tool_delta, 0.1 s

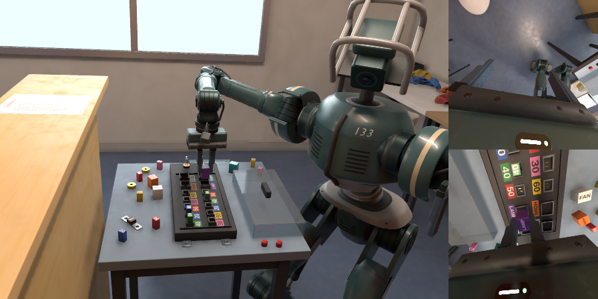R -23 527 1028, 0 100 0, -98 0 -22, 23. L 411 359 483, 0 100 0, -66 0 75, 110. Base. Camera 620, 3 41 91, 100 -6 0

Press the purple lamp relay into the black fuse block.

R498497512500500507477 L500500500 B500500500
